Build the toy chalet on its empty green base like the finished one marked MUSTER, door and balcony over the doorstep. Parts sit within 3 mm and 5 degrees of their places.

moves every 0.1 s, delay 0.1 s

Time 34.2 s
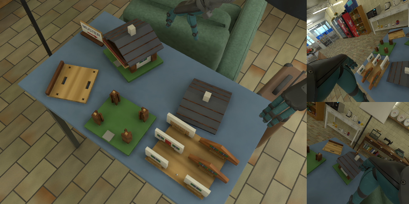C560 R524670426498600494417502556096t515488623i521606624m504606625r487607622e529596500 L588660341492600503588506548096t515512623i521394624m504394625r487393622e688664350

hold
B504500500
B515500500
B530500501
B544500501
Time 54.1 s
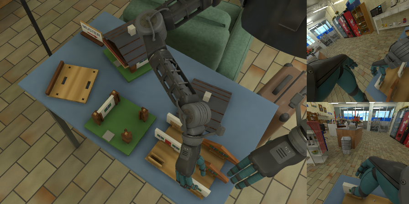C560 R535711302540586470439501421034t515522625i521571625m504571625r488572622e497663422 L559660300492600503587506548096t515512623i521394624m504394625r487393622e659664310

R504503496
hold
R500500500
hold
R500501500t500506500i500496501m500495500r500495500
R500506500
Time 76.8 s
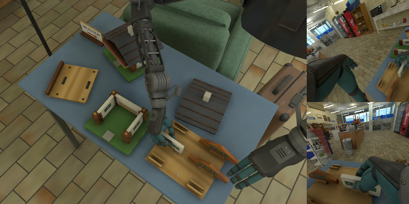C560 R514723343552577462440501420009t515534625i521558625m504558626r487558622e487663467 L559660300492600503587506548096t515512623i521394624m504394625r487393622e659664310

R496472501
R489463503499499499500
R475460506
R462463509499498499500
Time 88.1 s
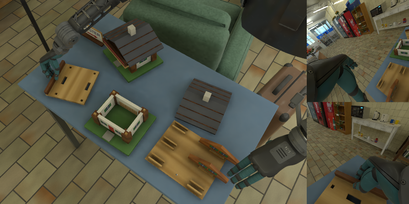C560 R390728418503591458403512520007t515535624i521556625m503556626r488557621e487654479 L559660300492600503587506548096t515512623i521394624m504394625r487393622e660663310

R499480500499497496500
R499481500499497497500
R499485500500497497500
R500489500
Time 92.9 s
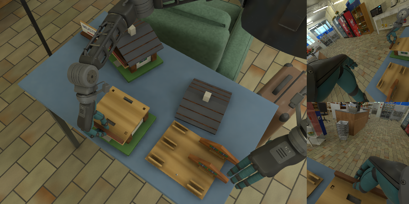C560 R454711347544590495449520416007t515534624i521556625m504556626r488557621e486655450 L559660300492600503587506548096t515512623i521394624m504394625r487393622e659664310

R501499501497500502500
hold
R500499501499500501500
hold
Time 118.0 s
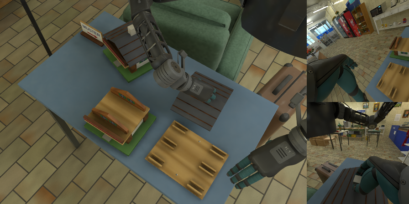C560 R545702386535584542578499438019t515530624i522564625m504564626r487558622e485654464 L559660300492600503587506548096t515512623i521394624m504394625r487393622e659664310

R466468493500519499500
R464470492499519499500
R463472492499519499500
R461475493500519499500e503488521
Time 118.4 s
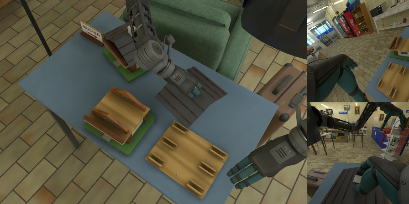C560 R531690383546584530558497419019t515530624i522564625m504564626r487558622e486649475 L559660300492600503587506548096t515512623i521394624m504394625r487393622e659664310

R460476492500519500500e503489519
R460477492499519500500e503491516
R461479492499518500500e503494515
R460481492499519500500e503494513
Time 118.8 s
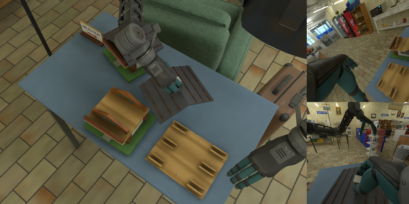C560 R514680379552584516534496406019t515530624i522564625m504564626r487558622e487645482 L559660300492600503587506548096t515512623i521394624m504394625r487393622e660664310

R460482492499519500500
R460485492499519500500
R461486492499519500500
R461489493499519500500
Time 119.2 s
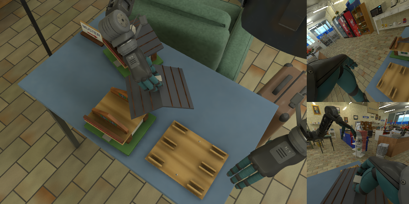C560 R498674375555584500507495400019t515530624i522564625m504564626r487558622e488644486 L559660300492600503587506548096t515512623i521394624m504394625r487393622e659663310

R462491493499519500500
R462494493499519500500m501492497
R464497492499519500500
R466501493499519501500
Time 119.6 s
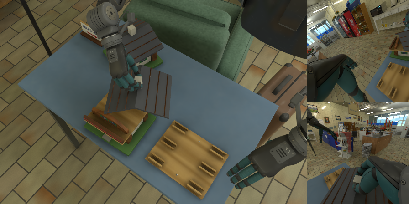C560 R482671372553583484480494402019t515530624i522564625m504564626r487558622e489643488 L559660300492600503587506548096t515512623i521394624m504394625r487393622e659663310

R468506494499519501500
R471513495499518501500
R475519495499517501500
R482523496499514501500
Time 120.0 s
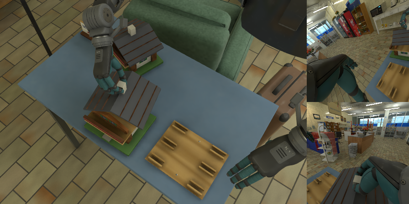C560 R470676369546584470456493411019t515530624i522563625m504564626r487558622e489644489 L559660300492600503587506548096t515512623i521394624m504394625r487393622e659663310

R489525498499511500500
R495522500499508500500
R498515500500505501500t503518494
R499507500500502501500
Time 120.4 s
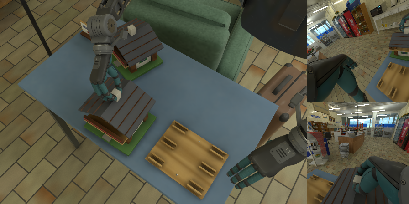C560 R466685369542584464445492417019t515530624i522563625m504564626r487558622e490645491 L559660300492600503587506548096t515512623i521394624m504394625r487393622e659663310

hold
hold
hold
R500502500500501501500
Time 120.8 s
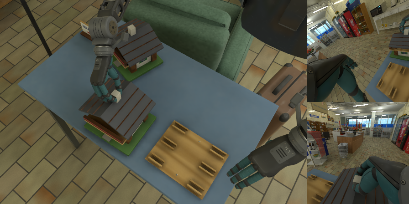C560 R466686369541584464445492417019t516530624i522563625m504564626r487558622e490645491 L559660300492600503587506548096t515512623i521394624m504394625r487393622e659663310

R501504500499501503500
R501506500
R500505500500501501500
R499505500
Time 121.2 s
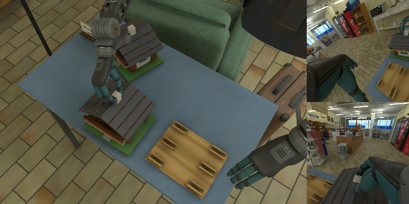C560 R466688369539584463444490418019t516530624i522563625m504564626r487558622e490645492 L559660300492600503587506548096t515512623i521394624m504394625r487393622e659663310

R500504500
R500504501
R501502502
R501501502
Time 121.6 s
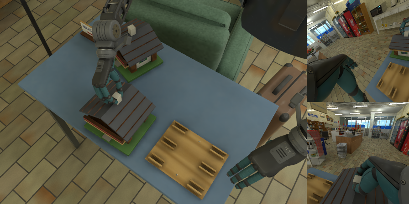C560 R467690369539585463443490418019t516530624i522563625m504564626r487558622e490645492 L559660300492600503587506548096t515512623i521394624m504394625r487393622e659663310

R501501501
R500502500501500499500
R499503499503500499500
R498504498504500498500
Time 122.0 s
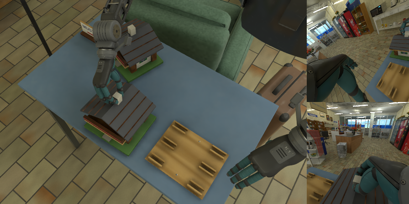C560 R467691369539585465443492418019t516530624i522563625m504564626r487558622e490646492 L559660300492600503587506548096t515512623i521394624m504394625r487393622e659663310

R498504498504500498500
R498503498503500498500
R499503498503500498500
hold
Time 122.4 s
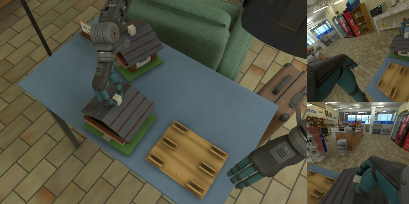C560 R466693368542585468443497418019t516530624i522563625m504564626r487558622e489646489 L559660300492600503587506548096t515512623i521394624m504394625r487393622e659663310

hold
R500500500
hold
Rt502514496i499491497m500494497
Rt501505499i499497499m500498499
Rt500499500i500501500m500501500r500501500
R500499500t500497500i500503500m500503500r500504500
R500497500t500495500i501505500m500505500r500506500
R500491500t500483500i500517500m500515500r500519500
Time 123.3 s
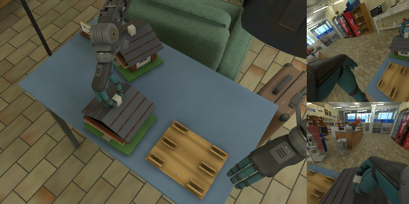C560 R466693368542585469443498418024t516527624i522566625m504566626r487560622e489646489 L559660300492600503587506548096t515512623i521394624m504394625r487393622e659663310

R500485500t500486500i500515500m500514500
R503476503i499510500
R508470507t499498500r500507500
R518469517
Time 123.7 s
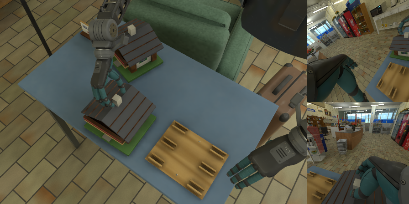C560 R467685369542585469443498418052t516513624i521580626m504580626r487578622e490644490 L559660300492600503587506548096t515512623i521394624m504394625r487393622e659663310

R528473527r500503500
R534478534
R536484535
R532490531e520497533
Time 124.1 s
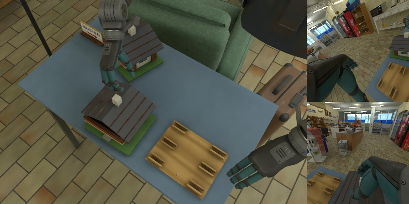C560 R479674380542585469443498418052t515514625i521580626m504581625r487581622e497641505 L559660300492600503587506548096t515512623i521394624m504394625r487393622e659664310

R527494525e518500527
R519496518e512501518
R512497511
R506499505
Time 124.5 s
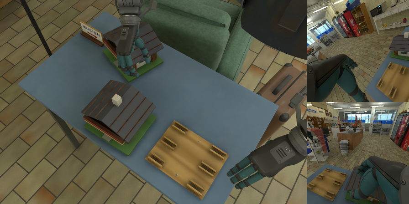C560 R489672390542585469443498418052t515514625i521580626m504581625r487581622e503641513 L559659300492600503587506548096t515512623i521394624m504394625r487393622e659663310

hold
hold
hold
hold
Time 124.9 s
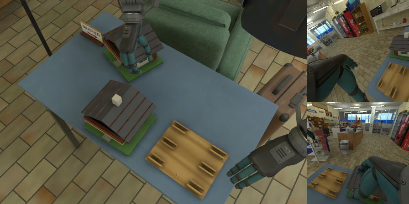C560 R490672390542585469443498418052t515514625i521580626m504581625r487581622e503641513 L559660300492600503587506548096t515512623i521394624m504394625r487393622e659664310

hold
hold
hold
hold
